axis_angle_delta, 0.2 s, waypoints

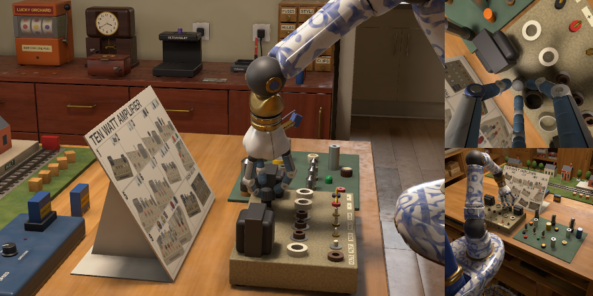R 495 118 107, 2 -31 -95, -43 86 -28, 29, tips 0 -23 146, 20 12 146, -19 11 147. Base. Camera 341 1435 594, 17 -94 -30, -98 -18 0

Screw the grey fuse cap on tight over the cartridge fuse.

position: 0.0 -0.1 -0.2; rotation: -0.01 0.31 0.95 27.3; gripper: 3.1; thumb: 0.0 -0.1 0.0; index: 0.1 0.1 0.0; middle: -0.1 0.1 0.0
base: 0.0 0.0 0.0
